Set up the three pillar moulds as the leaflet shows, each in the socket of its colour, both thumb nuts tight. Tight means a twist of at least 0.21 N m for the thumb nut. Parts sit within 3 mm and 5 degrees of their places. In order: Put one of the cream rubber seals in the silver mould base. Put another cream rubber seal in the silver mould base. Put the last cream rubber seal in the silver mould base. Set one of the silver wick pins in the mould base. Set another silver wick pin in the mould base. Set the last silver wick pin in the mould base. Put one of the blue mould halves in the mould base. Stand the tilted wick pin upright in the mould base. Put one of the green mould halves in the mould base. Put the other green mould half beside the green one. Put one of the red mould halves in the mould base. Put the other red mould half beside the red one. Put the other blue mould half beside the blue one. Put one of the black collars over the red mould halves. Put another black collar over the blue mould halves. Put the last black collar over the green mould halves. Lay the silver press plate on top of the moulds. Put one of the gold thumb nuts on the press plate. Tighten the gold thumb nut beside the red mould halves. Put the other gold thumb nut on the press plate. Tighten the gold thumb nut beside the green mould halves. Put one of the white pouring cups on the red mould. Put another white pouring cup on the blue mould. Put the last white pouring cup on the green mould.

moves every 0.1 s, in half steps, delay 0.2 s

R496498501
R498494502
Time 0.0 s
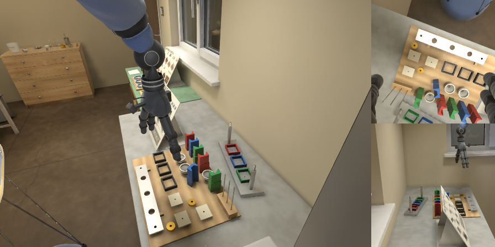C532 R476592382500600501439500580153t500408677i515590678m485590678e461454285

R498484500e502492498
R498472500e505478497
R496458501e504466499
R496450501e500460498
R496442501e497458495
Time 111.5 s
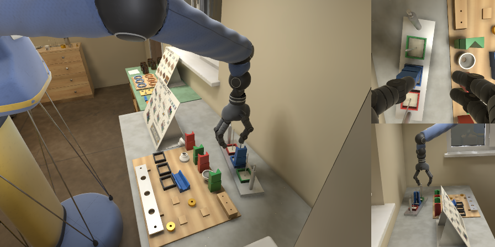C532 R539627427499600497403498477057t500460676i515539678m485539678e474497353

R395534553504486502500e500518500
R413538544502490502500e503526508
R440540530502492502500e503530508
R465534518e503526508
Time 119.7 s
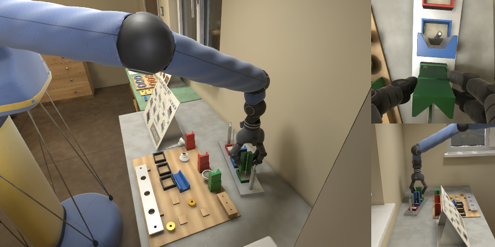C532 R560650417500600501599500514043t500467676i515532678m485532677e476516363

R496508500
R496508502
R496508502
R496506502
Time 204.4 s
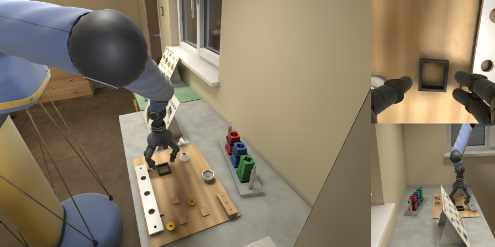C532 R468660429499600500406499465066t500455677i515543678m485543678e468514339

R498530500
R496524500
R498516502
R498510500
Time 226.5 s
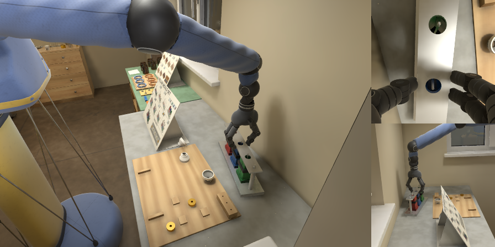C532 R557640436499600500401499487047t500466676i515535678m485535678e479508374

hold
hold
R500494502
hold
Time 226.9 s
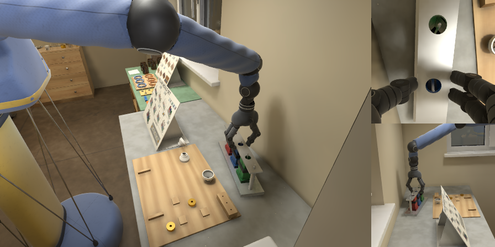C532 R557641436498600500401498487047t500466676i515535678m485535678e479508374

R498494504
R496494504
hold
R496494502
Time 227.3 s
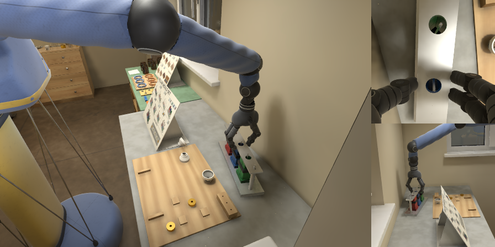C532 R557640436499600500401499487047t500466676i515535678m485535678e479509375

hold
hold
R496494500
hold
hold
R496496500
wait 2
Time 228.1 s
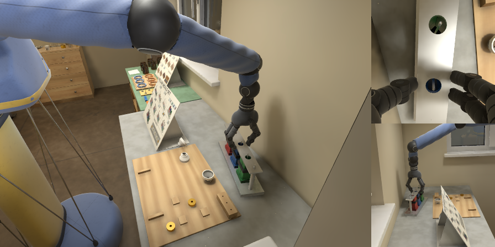C532 R557640436499600500401499487047t500466676i515535678m485535678e479508375

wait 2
R496498500
R496500500
R498500500
R498498502
hold
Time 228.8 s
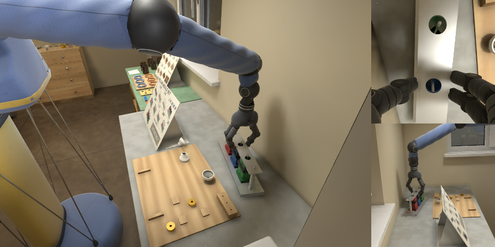C532 R557641436499600500401499487047t500466676i515535678m485535678e479509375

hold
Rt500508499i500493499m500493499
Rt500501500i500499500m500499500
Rt500499500i500502500m500502500
Rt500498500i500503500m500503500
Rt500497500i500504500m500504500
Rt500497500
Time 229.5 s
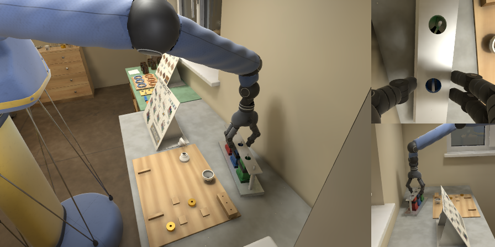C532 R557641436499600500401499487051t500463676i515537678m485537678e479509375

Rt500497500
Rt500497500
Ri500501500m500501500
hold
Rt500499500
hold
R496490500
R496478500
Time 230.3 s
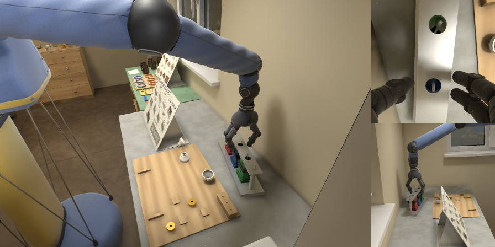C532 R557641436499600500401499487059t500459676i515540678m485540678e479509375

R492462497500498500500t500508500i500492500m500492500
R485444489500494500500t500501500i500499500m500499500
R470438474500490500500t500507499i500495499m500495499
R453440457500484500500t500505500i500495500m500495500e488458435
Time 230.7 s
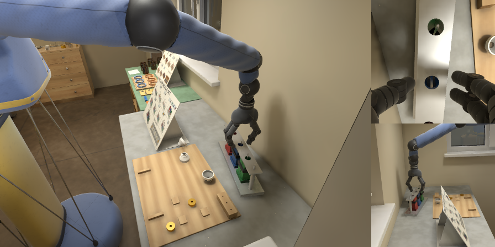C532 R556633434499600500401499484052t500462676i515537678m485536678e479505371

R434462442500478502500t500504500i500496500m500496500e481466421
R421486431500474502500t500504501i500496501m500496501e474482409
R413514421500470502500t500503500i500496500m500496500e468496404
R413528419500470502500t500506499i500496499m500495499
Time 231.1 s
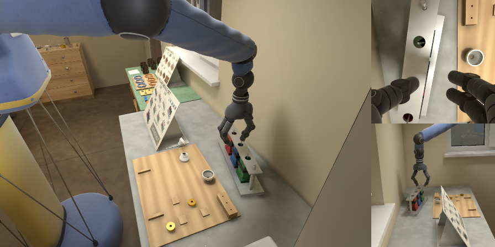C532 R544627424500600500404499470043t500467676i515532678m485532678e474497353

R413538419500470502500t500501500i500498500m500498500
R413544419500470502500t500504499i500497499m500497499
R413548421500470500500t500499501i500500501m500500501
R413550423500470500500e455518425
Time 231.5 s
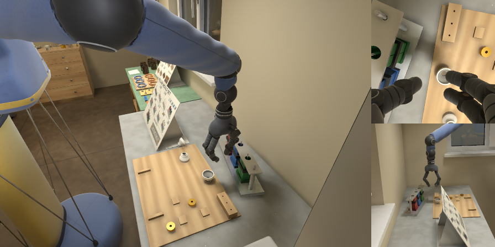C532 R527635407500600499413499450035t500471676i515528677m485528678e465498333

R415552425502472502500e455514431
R419556427502472502500
R430556436500476500500e460532446
R443554450500482500500e463546454
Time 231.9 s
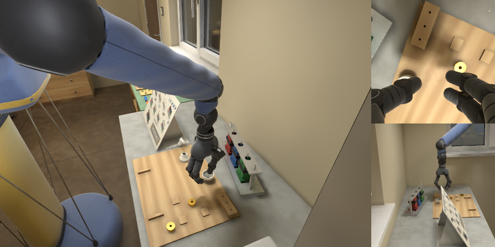C532 R510647391500600500426500433036t500470677i515529678m485528678e456501317

R462544468500488500500e474536470
R477534481e489522489
R490518495500496500500e496514496
Re500512502
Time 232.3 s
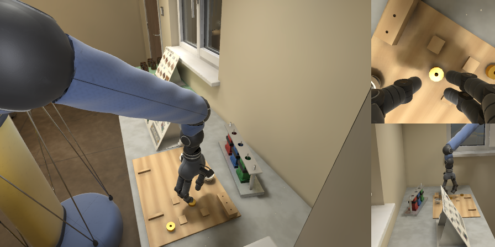C532 R502657383500600500433500426036t500470677i515529678m485528678e450507311

hold
R498496500
hold
hold
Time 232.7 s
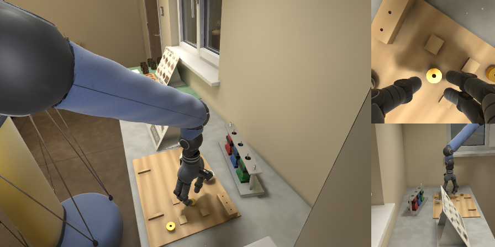C532 R501658382500600500433500426036t500470677i515529678m485528678e450508311

hold
hold
R498496502
hold
R500496502
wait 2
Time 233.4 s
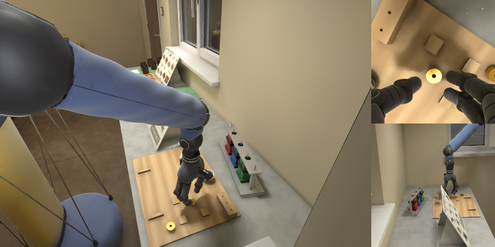C532 R501658382500600500433500426036t500470677i515529678m485528678e450508311

hold
R496508500
R496518500
R496526500
R496528500
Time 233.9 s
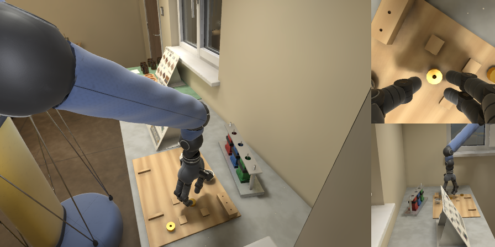C532 R501661383500600500433500425036t500470677i515529678m485528678e451509311

R496526500
R496522500
R498516500
R498510500
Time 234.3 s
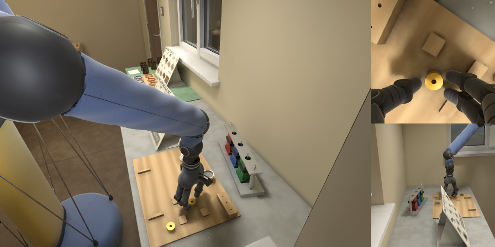C532 R501667382499600500433499426036t500470677i515529678m485528678e452512313

hold
hold
Rt500505500i500495500m500495500
Rt500506500m500494500
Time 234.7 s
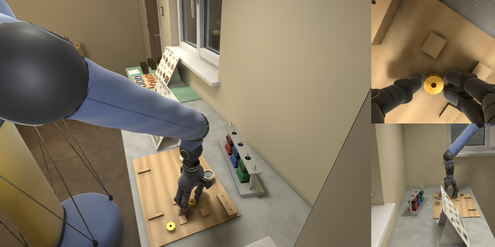C532 R501668382500600500433500426036t500470677i515529678m485528678e452513313

Rt500506500i500494500m500494500
Rt500506500i500494500m500494500
Rt500503500i500494500m500494500
Ri500499499m500498499
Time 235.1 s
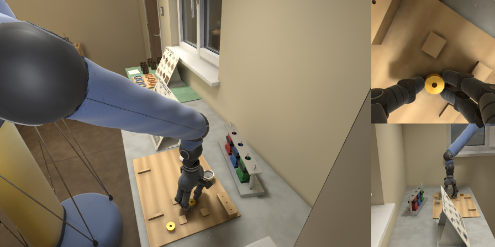C532 R501668382500600500433500426024t500476677i515523678m485522679e452513313

Rt500505498i500497498m500497498
Rt500508497i500496498m500495498
hold
Ri500495499m500494498
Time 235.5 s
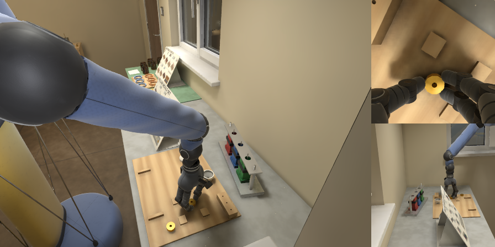C532 R501668382500600500433500426023t500477677i515522678m485522678e452513313

Rt500506498
hold
hold
R500484504
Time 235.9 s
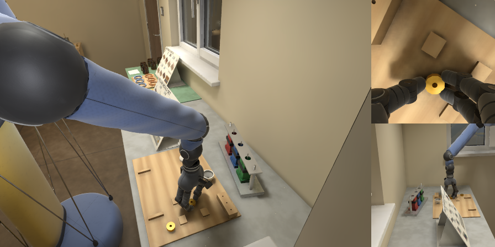C532 R501668382500600500433500426022t500477677i515522678m485522678e452513313

R503470510500496500500e502486500
R512454525500490500500e511476509
R521444543500482500500
R532436568500470500500
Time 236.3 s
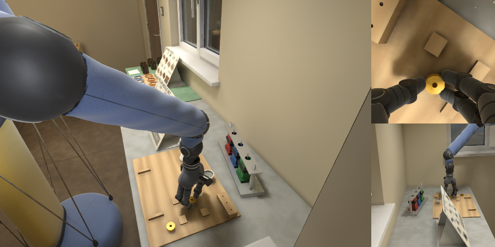C532 R502663384500600500436500423022t500477677i515522678m485522678e452510314

R542434586500462500500
R550434597500456500500
R553438601498454500500e554470585
R555442603498452500500e558470598
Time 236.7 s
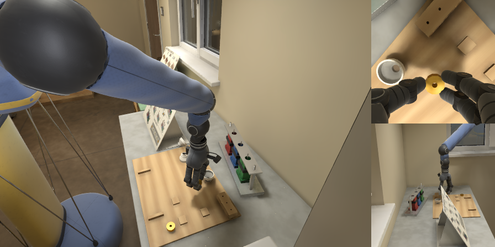C532 R511650401500600501457501410022t500477677i515522678m485522678e460505324

R555444607500452500500e554472599
R555448607500452500500
R555448607500452500500
R555450609500450500500
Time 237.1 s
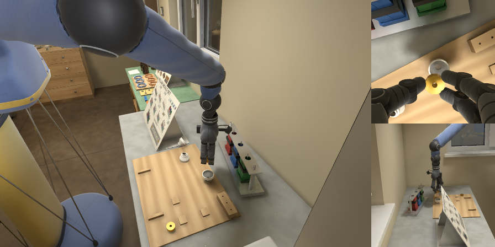C532 R522639422500600500491500400022t500477677i515522678m485522678e471498344

R555452609500450500500
R555454609500450500500
R555456609500450498500e526476625
R555462609500452498500e522480629
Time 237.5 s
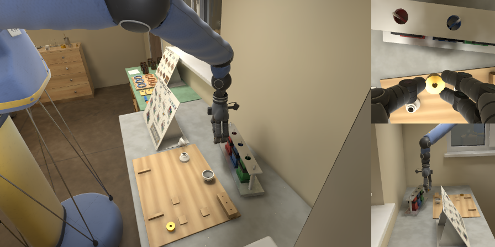C532 R534630445499600500527500404022t500477677i515522678m485522678e478493366

R553470603500454498500
R546480589500460498500
R532502568500468498500
R521510541500480498500
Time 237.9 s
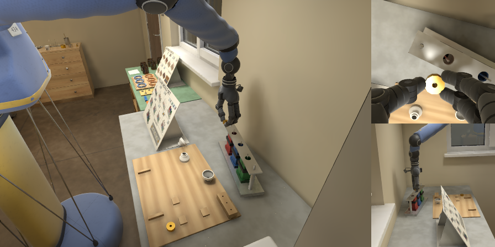C532 R545625466500600500557500418022t500477677i515522678m485522678e482489391

R509512519500490498500
R500508506
hold
hold
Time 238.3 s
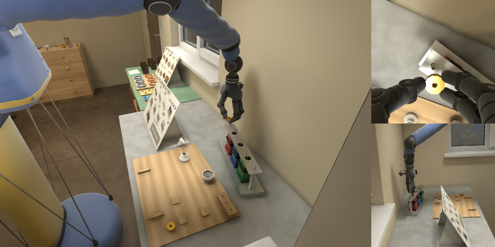C532 R549627472500600499565499424022t500477677i515522678m485522678e482491399

hold
hold
hold
hold
hold
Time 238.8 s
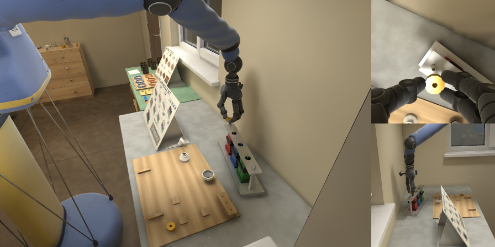C532 R549627472500600499565499424022t500477677i515522678m485522678e482491399

R496496498
hold
R496496500
hold
hold
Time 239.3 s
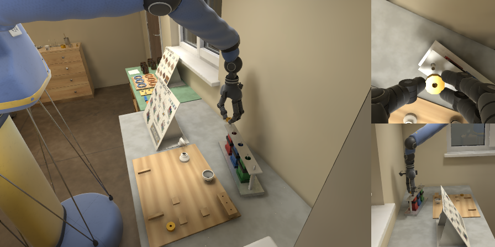C532 R548627471500600499565499424022t500477677i515522678m485522678e482491399

R500498504
R505500510
R507502514502500500500
R509502515
R509502511
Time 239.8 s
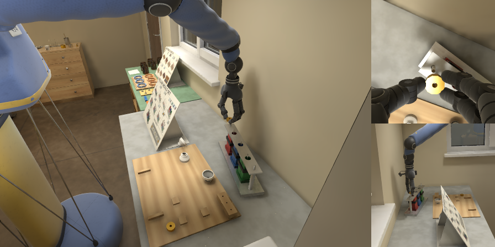C532 R549628473500600500565500424022t500477677i515522678m485522678e482492401

R505504510
R500506504
R500506502502500498500
R498506500
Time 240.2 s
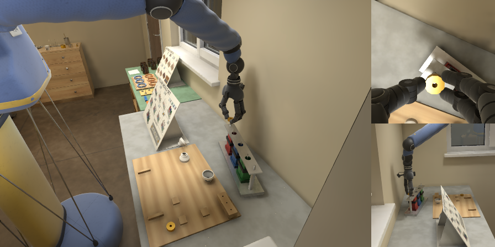C532 R551630475500600500565500424022t500477677i515522678m485522678e482494403

R496506500
hold
R498500502
hold
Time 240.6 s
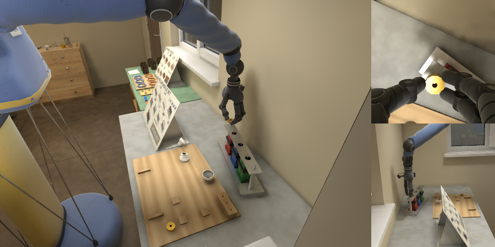C532 R551632475501600501565500424022t500477677i515522678m485522678e482495403

hold
hold
R496500500
R496504500
R496508500
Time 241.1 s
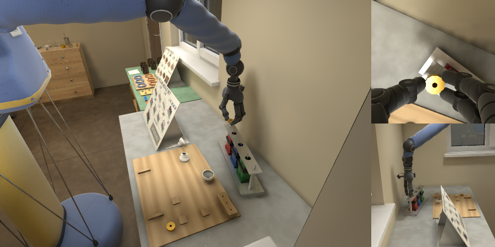C532 R551632475501600501565500424022t500477677i515522678m485522678e482495403

R498510502
R498510502
R496508500
R496504500
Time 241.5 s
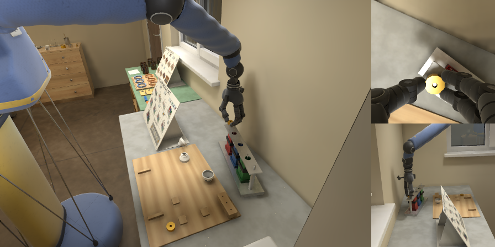C532 R551635475501600501565500424022t500477677i515522678m485522678e482497404

hold
hold
R498500502500546500500t500509497i500493498m500493498
R498500502500592500500t500510496i500492497m500492497
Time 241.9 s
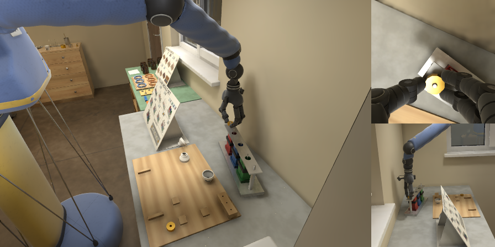C532 R551636475501600501563500422022t500477677i515522678m485522678e482497404

R498500502500612500500
R498498500500612500500m500492498
R498498500502610500500
R498498500502610500500
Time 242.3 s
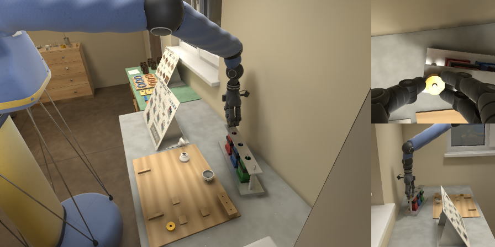C532 R552636475501600501488501401021t500478676i515521678m485521678e482505401

R498498500500610500500
R496500500500610500500
R496498500500608500500
R496498500502606500500
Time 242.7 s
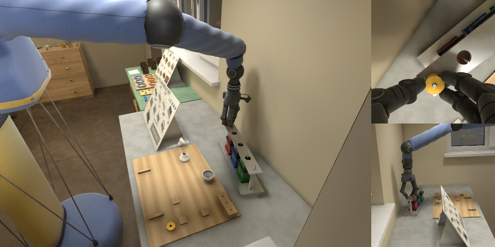C532 R552636475501600501428501431021t500477676i515521677m485521678e481513399

R496498500502606500500e496530502
R496498498500606500500
R496498500500604500500
R494498500500604500500
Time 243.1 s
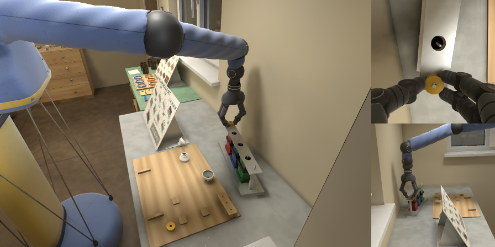C532 R552636474501600501400501510021t500477676i515520677m485520678e480519397

R494498500500604500500
R494498500500604500500
R492498501500604500500
R492498501500604500500
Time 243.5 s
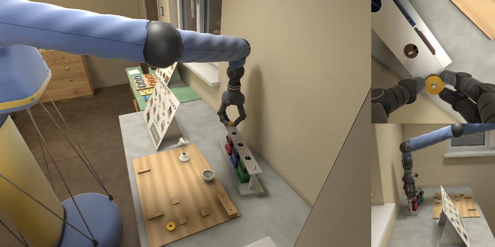C532 R552636474501600501427500569021t500477676i515520677m485520678e479525396

R492498503500604500500
R492498503500606500500
R492498503500604500500e493524510
R492498503502604500500e497520510
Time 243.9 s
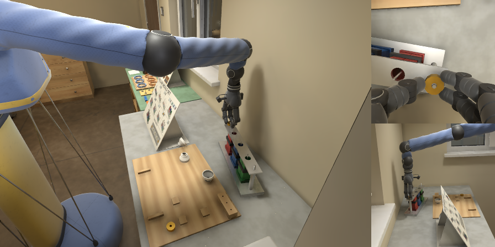C532 R552636474501600501494499600021t500477676i515520677m485521678e478530396

R492498505500602500500
R492498505500602500500
R492498505500600500500e495518514
R492498505500600500500e499504514
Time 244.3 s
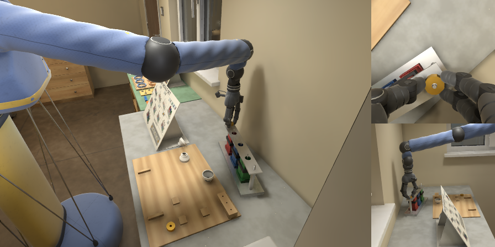C532 R552636474501600501564499577021t500477676i515521677m485521678e477534396

R494498504500600500500e499500512
R494496506502600500500e501502512
R494498506502600500500e499504512
R496498504500586500500t500506498i500496499m500495498
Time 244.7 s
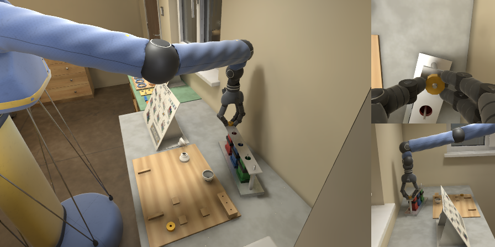C532 R551636474501600501599499515021t500478676i515521677m485521678e477535396

R498498504498550500500t500501500i500499500m500499500e501496522
Rt500499500i500501500m500501500
R500498502500500500500t500497500i500502500m500502500e505486516
R500498502500482502500t500496500i500504500m500503500e505476518
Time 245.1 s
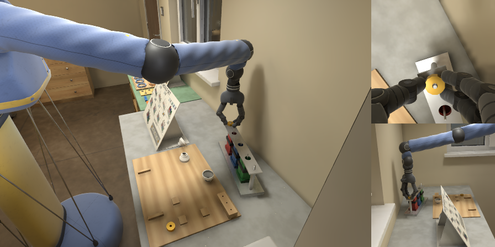C532 R551636474500600500597500475024t500477676i515522678m485523679e477534397

R498496500500446502500t500494500i500506500m500506500
R496496500500416500500t500495500
R498494500500402500500t500497500e502478506
R498494500500398500500
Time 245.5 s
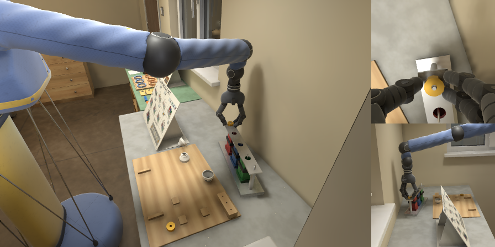C532 R552636475500600500600500508035t500471676i515527678m485528679e478530398

R498496502500396502500
R496496500500396502500
R496496500500396500500e505476510
R498496500500396500500
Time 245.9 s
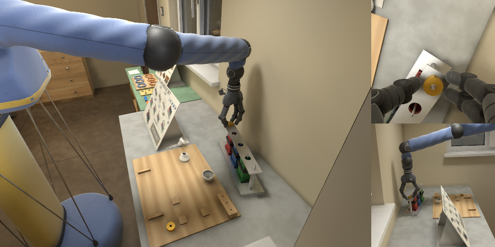C532 R552636475500600500567500574037t500470676i515529678m485529679e479525398

R498494500500396500500
R496496500500396502500
R498496500500396502500e503474520
R498496502500394500500
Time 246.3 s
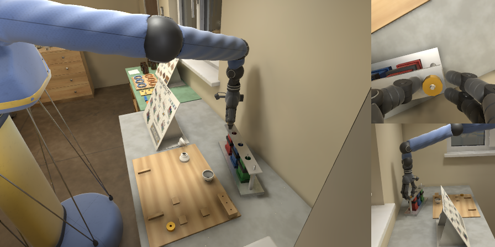C532 R552636474500600500499500600037t500470676i515529678m485529679e480519398

R498494502500392500500
R496496500500392500500
R496496500500392500500
R496496500500394502500e499470522
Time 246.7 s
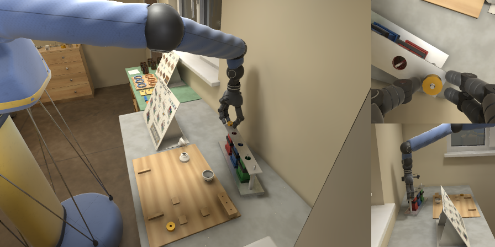C532 R552636475500600500423500563037t500470676i515529678m485529679e481513400

R498496502500402502500
R498494502500410500500e503488522
R496496500500408500500
R498496498500402500500
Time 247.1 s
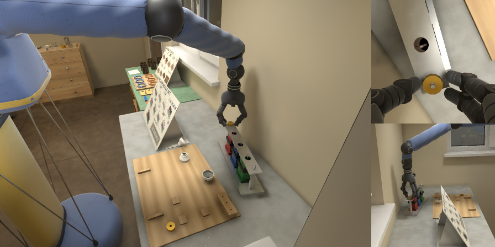C532 R552636475500600500400500498037t500470676i515529678m485529679e482506402

R498496500500394500500
R496496502500390500500
R496496502500388500500
R498496502500386502500e498464534
